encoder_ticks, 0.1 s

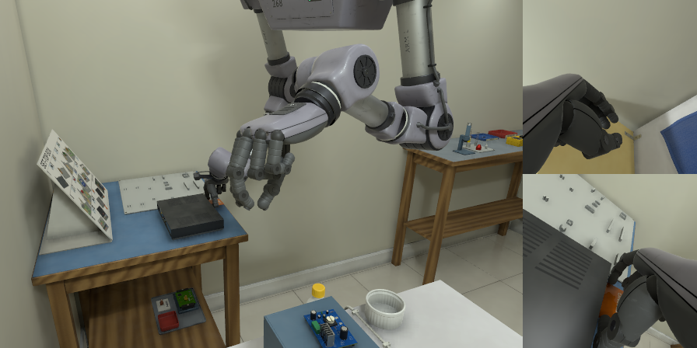R joints -30 2 72 -38 -63 135, 90 -396 9, 0 -2 -100, -34 -94 2, 30, tips 15 16 109, 24 78 110, 5 45 63, -12 43 56, -28 41 51. L joints -15 10 132 0 -60 0, 437 314 372, 35 14 -93, -94 10 -33, 14, tips 15 -32 124, 22 -62 125, 5 -61 126, -11 -40 66, -27 -37 60. Torso joints 719. Base. Camera 702 666 566, -58 -74 -34, -79 62 1
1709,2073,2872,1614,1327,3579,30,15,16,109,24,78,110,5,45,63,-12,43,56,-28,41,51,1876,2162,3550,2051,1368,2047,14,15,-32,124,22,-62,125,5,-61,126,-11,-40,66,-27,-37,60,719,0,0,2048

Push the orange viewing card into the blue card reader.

1709,2073,2873,1615,1327,3578,27,15,16,108,24,77,110,5,45,64,-12,43,57,-28,41,51,1876,2162,3550,2051,1368,2047,14,15,-31,124,22,-61,125,5,-61,126,-12,-40,66,-27,-37,59,719,0,0,2048
